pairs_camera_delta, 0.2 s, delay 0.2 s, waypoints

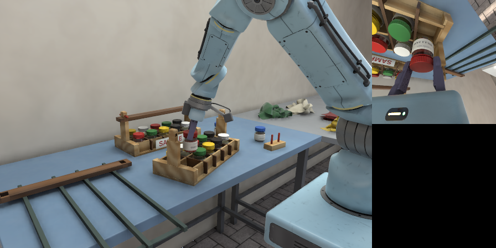R 14 33 801, -26 93 27, -2 28 -96, 44. Base. Camera 383, 0 -97 -26

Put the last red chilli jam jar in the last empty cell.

position x=-5 y=+27 z=+1 rotation rx=-0.4 ry=+2.1 rz=+1.0 grip=-10 | base forward=+0 left=+1 turn_left=+0.0
